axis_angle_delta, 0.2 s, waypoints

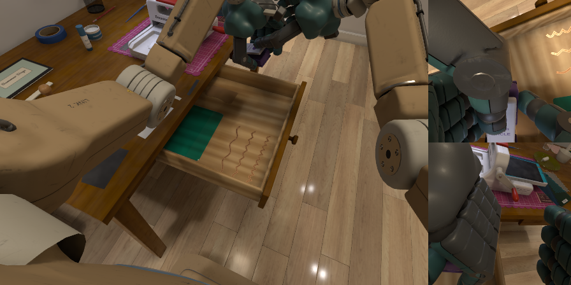R 775 145 947, 32 77 -55, 94 -18 30, 114, tips 0 -72 181, 43 68 184, 14 68 184, -14 68 184, -43 68 184. L 718 166 883, 29 -31 -91, -90 24 -37, 41, tips 0 36 180, 43 -31 183, 14 -31 183, -14 -31 183, -43 -31 183. Camera 113 32 1272, 53 25 -81, 41 -91 0

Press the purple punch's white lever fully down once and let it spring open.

right position: -0.3 0.4 0.9; rotation: -0.44 -0.90 -0.01 1.7; gripper: 11.3; thumb: 0.0 0.2 0.0; index: 0.0 0.0 0.0; middle: 0.0 0.0 0.0; ring: 0.0 0.0 0.0; little: 0.0 0.0 0.0
left position: 0.0 -0.1 0.4; rotation: -0.17 -0.89 -0.43 0.4; gripper: 2.6; thumb: 0.0 -3.1 -1.2; index: 0.0 1.2 -0.4; middle: 0.0 1.4 -0.4; ring: 0.0 1.4 -0.4; little: 0.0 1.4 -0.4
